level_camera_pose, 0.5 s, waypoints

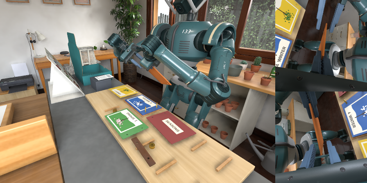R 23 220 835, 76 61 -23, -64 64 -42, 30. L 69 208 753, 9 61 78, 64 -64 42, 3. Base. Camera 423, -1 43 90, 100 1 0
R506555459576561477436564458030 L517552438509561578564436542003 B500500500

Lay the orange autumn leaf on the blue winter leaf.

R507556459576561477436564458030 L517552438509561579564436542000
